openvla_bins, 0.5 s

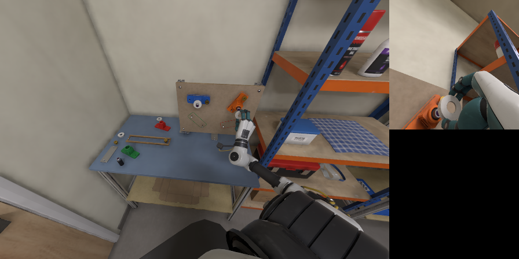R 241 -72 688, 11 -67 74, 25 -70 -67, 39, tips 15 19 124, 24 73 125, 6 73 125, -10 44 55, -22 42 50. Base. Head -30 42. Camera 1544, 0 -74 -67

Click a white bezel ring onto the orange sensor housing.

136 101 157 128 128 128 64 128 130 127 128 127 128 128 127 128 128 128 128 128 128 128 128 128 128 128 128
